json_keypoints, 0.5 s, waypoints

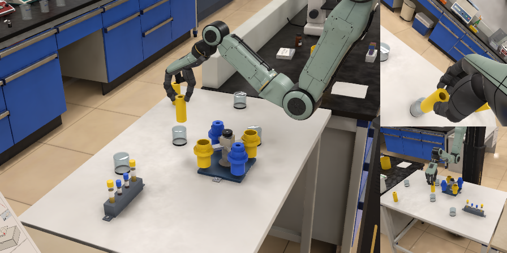R 605 204 1018, 1 0 -100, 91 41 1, 27, tips 19 33 148, 31 79 150, 7 79 150, -13 51 68. Base. Camera -667 1249 1755, 68 -58 -46, -66 -75 -3
{"arm": {"points": [603.4, 204.8, 1138.1, 583.8, 194.8, 1017.9, 626.2, 214.0, 1018.4], "thumb": [19.5, 32.9, 148.2], "index": [31.0, 78.6, 150.0], "middle": [7.5, 78.6, 149.6], "ring": [-13.4, 50.8, 68.0]}, "base": [0.0, 0.0, 0.000]}

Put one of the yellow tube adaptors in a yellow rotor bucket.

{"arm": {"points": [493.7, 247.4, 1167.2, 479.2, 240.0, 1047.2, 507.6, 254.9, 1047.2], "thumb": [23.3, 66.4, 135.8], "index": [28.2, 59.7, 144.0], "middle": [7.1, 61.9, 142.7], "ring": [-13.3, 50.6, 68.0]}}
